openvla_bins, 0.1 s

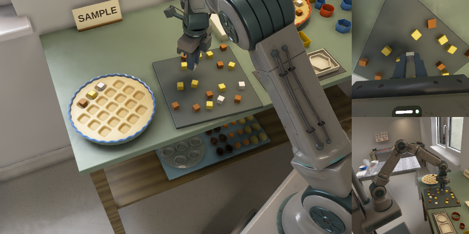R 51 -160 1051, -1 58 81, 54 -68 49, 16. Camera 829, 1 -58 -81

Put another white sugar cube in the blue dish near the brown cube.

113 132 119 128 128 128 34
